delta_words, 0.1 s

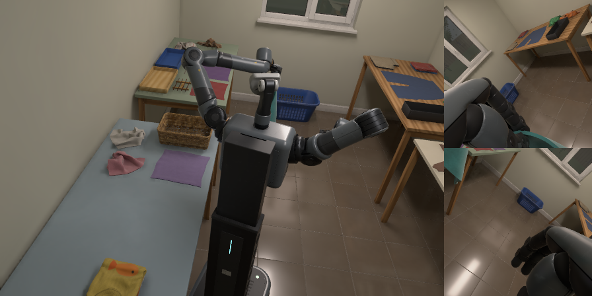R 623 1004 1508, 1 100 0, 11 0 99, 42, tips 17 17 124, 26 76 125, 6 76 125, -15 76 121. L 350 784 1773, 10 99 13, -59 16 -79, 0, tips 16 -36 124, 24 -50 125, 6 -51 126, -13 -48 121. Base. Camera 2098, 5 57 82, 100 -9 0

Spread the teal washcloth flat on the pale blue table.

R near 1 close 1t500500500i500500500r500500500 L near 1t505469486i498519491m500511495r499499500 B557500497
